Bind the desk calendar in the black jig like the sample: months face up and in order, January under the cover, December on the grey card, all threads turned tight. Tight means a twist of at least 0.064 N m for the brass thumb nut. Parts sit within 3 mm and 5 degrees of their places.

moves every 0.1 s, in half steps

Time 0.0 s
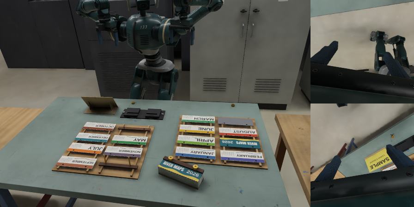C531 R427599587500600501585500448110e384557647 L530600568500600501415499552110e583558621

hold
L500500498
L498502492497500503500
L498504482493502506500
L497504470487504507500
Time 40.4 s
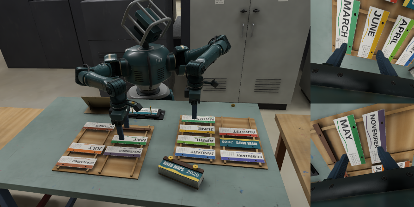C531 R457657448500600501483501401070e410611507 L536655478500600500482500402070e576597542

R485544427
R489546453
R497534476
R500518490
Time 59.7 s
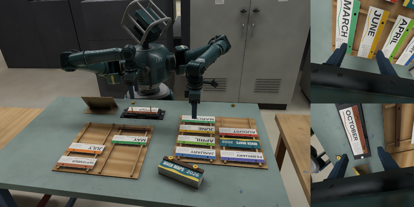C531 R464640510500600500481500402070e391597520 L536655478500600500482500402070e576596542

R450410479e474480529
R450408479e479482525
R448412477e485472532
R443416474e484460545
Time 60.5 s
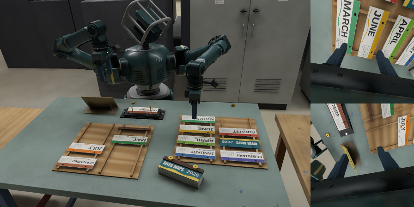C531 R435611497500600500475500403070e380586537 L536655478500600500482500402070e576597542

R404498456500514502500e466514522
R402500457500514502500e472510521
R404500458498512500500e474516514
R404500458498512500500e479516509
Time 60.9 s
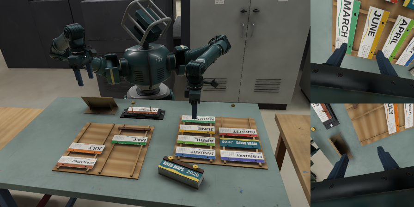C531 R414611488501600500466501406070e373589541 L536655478500600500482500402070e576597542

R404502456500514502500e486508509
R402500457500514502500e494500508
R404500456498512502500e498498502
R406500456498512502500e505498497
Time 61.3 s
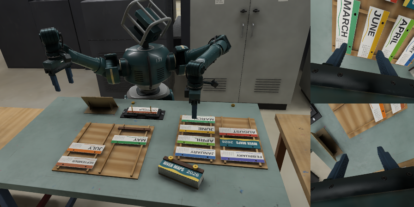C531 R393611479500600501457501410070e371590543 L536655478500600500482500402070e576596542

R406500456498514502500e511498487
R411500459498514502500e518498481
R426500466498512500500e520498479
R442500472498508500500e519498475
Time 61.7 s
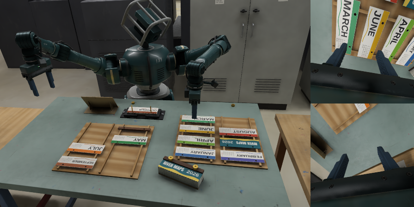C531 R376611472501600500449501414070e375590539 L536655478500600500482500402070e576597542

R451500476500504502500e523498474
R456502477e528500471
R458502479e534502468
R463500482e536502467
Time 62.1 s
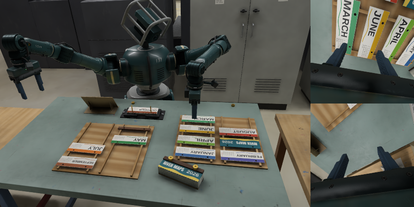C531 R365611467500600501448501415070e381590532 L536655478500600500482500402070e576597542

R479498490e522500481
Re507500494
R500500498
hold
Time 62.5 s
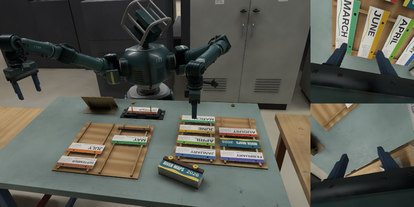C531 R363611466500600501448500415070e384590530 L536655478500600500482500402070e576596542

hold
B500500501
B498499510
B494497526
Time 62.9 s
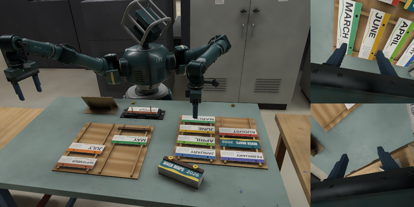C531 R366611464500600501450500414070e384590529 L538655480500600500484500401070e577596543

B490496543
B487494556
B485493563
B484493566
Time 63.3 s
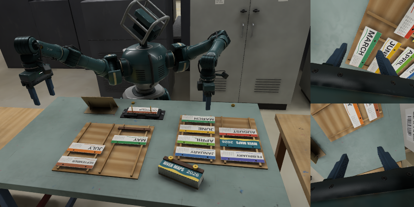C531 R387611452500600501465500406070e394590520 L554655497500600500502500400070e581596564

B485494564
B487494558
B490495546
B493497531
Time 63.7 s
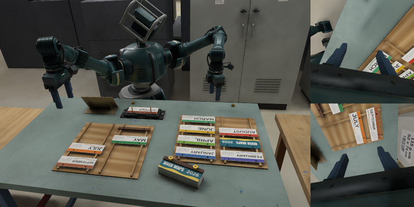C531 R409611444500600501481500402070e405590511 L566655515500600500517500402070e583596588

B497499514
hold
hold
hold
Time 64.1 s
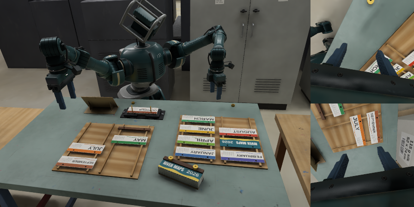C531 R411611444500600500482500402070e407590510 L567655517500600500519500402070e583596591

hold
R499514496 L509500514500496500500
R498530490 L519502530500492500500
R497544488e470526493 L535502554500488500500
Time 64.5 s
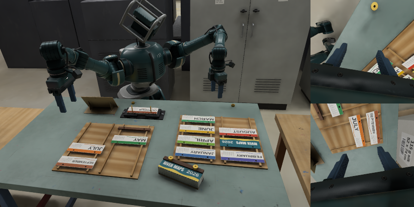C531 R410616443500600500482500402070e405591510 L570655521501600500522500403070e584596594

R498552484e467532491 L548502573500484500500
R498556482e473528492 L556502584500480500500
R498558482e480524494 L562504590500478502500
R498558484 L562506592500478502500
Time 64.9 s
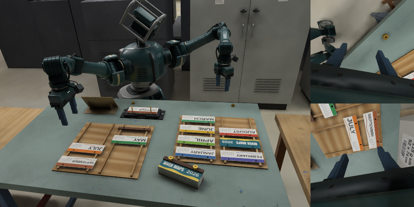C531 R410628439499600501482500402070e400598509 L583655540500600499537499407070e593598613

R498556484 L560504591502478500500
R498556482 L557504587502478500500e524540585
R498556482 L553504578502480500500
R498558482 L543504564
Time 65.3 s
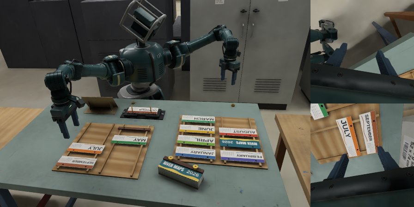C531 R410640435500600501482501402070e398603507 L595656558500600499551499414070e598606632

R496556482 L531500546
R496556482 L516500523
R498556482 L506500507
R498556482
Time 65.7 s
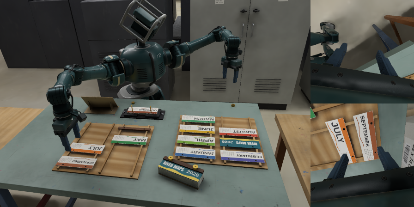C531 R409653431499600501482501402070e397608505 L598656562500600500551500414070e599609638

R498556482 L500500500
R498556484
R498554484
R497548488498502498500
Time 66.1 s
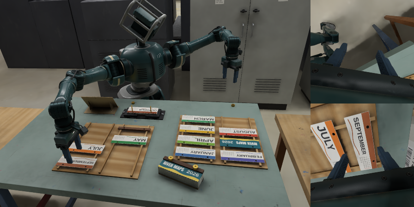C531 R409665428500600501482500402070e399614502 L598656562500600500551500414070e599609638

R499540494e489522496
R500534498500500500500e489526498
R500530500
R500518500
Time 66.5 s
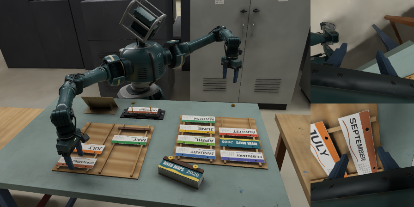C531 R408672428500600500481500402070e397619502 L598656562500600500551500414070e599609638

R500506500
hold
R500500500500500500479
hold
hold
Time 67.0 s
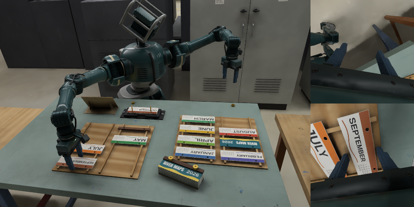C531 R408672427500600500481500402061e397619502 L598656562500600500551500414070e599609638

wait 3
R500500500500500500493
R500500500500500500504
hold
hold
R500496500
R503480503
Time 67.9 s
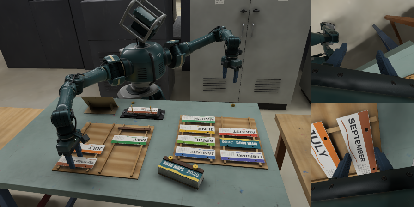C531 R408672427500600500481500402055e397619502 L598656562500600500551500414070e599609638

R506460507
R513438522
R525426539
R537438561500494500500
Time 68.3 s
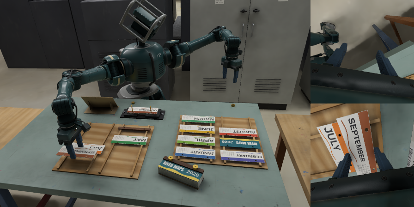C531 R412660432500600500481500402055e393613505 L598656562500600500551500414070e599609638

R548460577502488500500
R555480588502484500500
R558494591502480500500e456502531
R560500593502480500500e463506527
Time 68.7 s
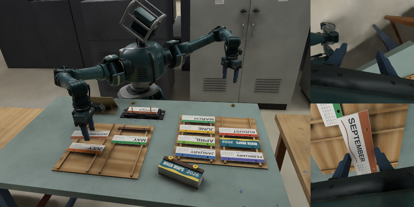C531 R423654450500600499493499400055e382612512 L598656562500600500551500414070e599609638

R561502595502480500500e473506518
R560502593502480500500e481504515
R560502593502480500500e488498511
R560502593502480500500
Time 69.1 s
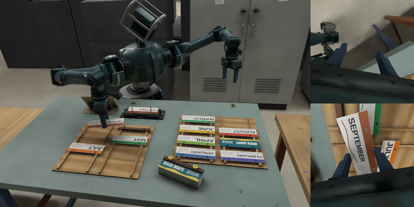C531 R436654470499600499508499400055e377613515 L598656562500600500551500414070e599609638

R560502593502480500500
R561502595502480500500
R563500596504480499500
R563500596504480499500e521472493
